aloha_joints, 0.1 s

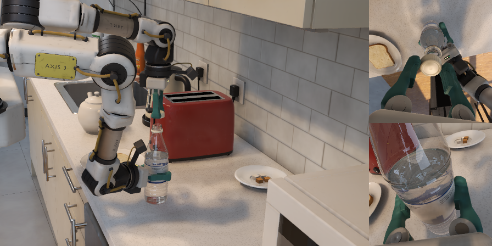R joints 15 87 18 106 -32 -78 157, 489 -53 82, 89 41 -21, 42 -91 0, 63. L joints -71 74 -75 83 -108 -77 142, 492 -49 251, 0 0 -100, -50 -86 0, 30. Torso joints 898. Camera 79 -1200 627, 37 87 -32, 92 -38 4
[-1.233, 1.296, -1.307, 1.443, -1.882, -1.349, 2.475, 0.42, 0.253, 1.514, 0.323, 1.847, -0.551, -1.354, 2.741, 0.87, 0.898]

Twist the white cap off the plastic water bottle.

[-1.136, 1.289, -1.314, 1.415, -1.893, -1.367, 2.406, 0.00, 0.254, 1.511, 0.324, 1.847, -0.551, -1.350, 2.743, 1.00, 0.898]
